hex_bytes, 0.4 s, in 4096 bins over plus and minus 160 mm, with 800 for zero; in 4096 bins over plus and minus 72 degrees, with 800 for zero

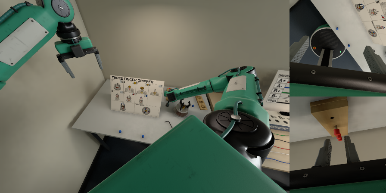R 237 649 650, 16 61 77, -98 0 20, 26. L -257 237 379, 0 100 0, 82 0 57, 110. Base. Camera 706, 0 73 68, 100 0 0

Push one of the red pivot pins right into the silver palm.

8658018B37F780480AC2A800800800800800800000800800800
